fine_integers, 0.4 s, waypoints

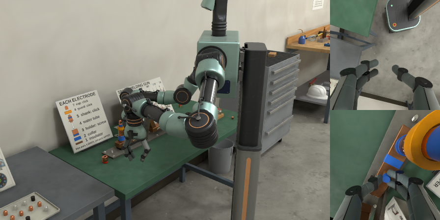R 542 -225 84, -5 -4 -100, 100 -1 -5, 7, tips 0 -12 146, 12 13 147, -12 11 146. L 345 364 259, -1 -2 -100, -97 25 1, 29, tips 0 24 145, 12 -22 146, -12 -22 146. Base. Camera -1 1560 940, 17 -92 -36, -98 -18 -1
54227,-22477,8401,-22197,-22053,988,671,0,-1206,14553,1151,1263,14703,-1152,1087,14610,34468,36376,25936,19068,-24671,120,2910,0,2392,14510,1151,-2226,14647,-1152,-2230,14631,0,0,0

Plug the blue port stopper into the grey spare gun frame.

54213,-22543,8808,-22209,-22054,1014,1573,0,-1730,14480,1152,1806,14670,-1151,1592,14574,34372,36369,25939,19076,-24674,133,2921,0,2424,14527,1151,-2276,14635,-1152,-2240,14620,-22,-1,4
